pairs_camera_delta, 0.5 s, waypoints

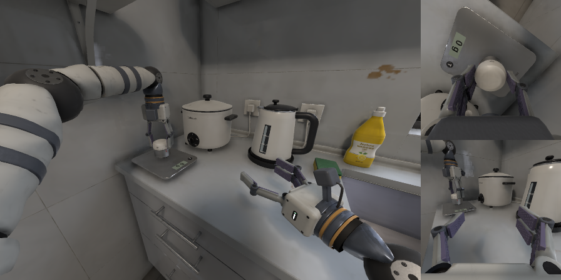R 131 78 354, -41 -36 84, 91 -15 38, 101. L -193 10 550, 0 93 38, -100 -2 5, 60. Camera 306, 0 -92 -39

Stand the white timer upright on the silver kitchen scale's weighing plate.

R: position x=+0 y=+0 z=+0 | L: position x=-6 y=+5 z=+5 rotation rx=+0.1 ry=-0.1 rz=+0.2 grip=-6
